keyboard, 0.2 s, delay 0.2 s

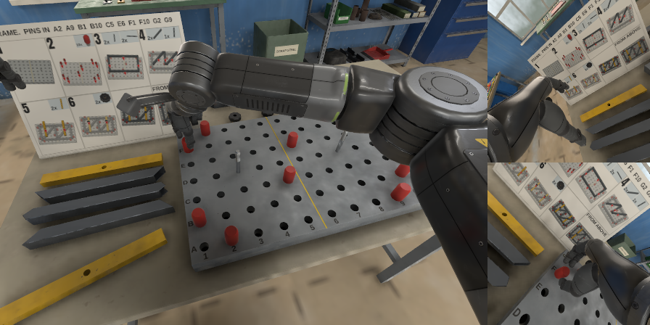R -133 360 400, 0 100 0, -50 0 86, 31, tips 15 24 124, 24 70 125, 6 70 125, -10 40 64, -22 40 58. L -386 208 317, 0 100 0, 29 0 -96, 96, tips 15 12 123, 23 -106 124, 6 -106 125, -10 -41 66, -22 -39 59. Base. Head 0 41. Camera 440, 0 74 67, 100 0 0

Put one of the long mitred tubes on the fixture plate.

R> d27 r33 w7 e3 index 0 2 0 middle 0 1 0
